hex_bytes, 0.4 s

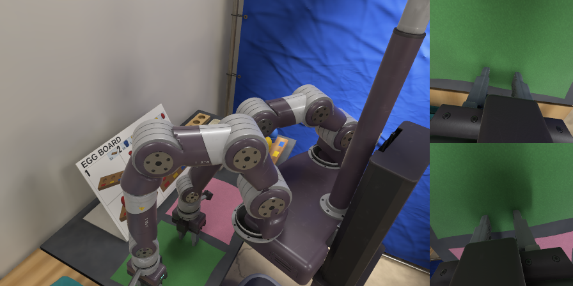R -39 851 631, 0 100 1, -87 0 49, 39. L -137 851 454, -1 100 0, 88 1 -48, 40. Base. Camera 864, 3 59 81, 100 -5 0

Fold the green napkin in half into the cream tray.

8228027F47FB7FA7FEC798178077F67F78007FEC8B800800800
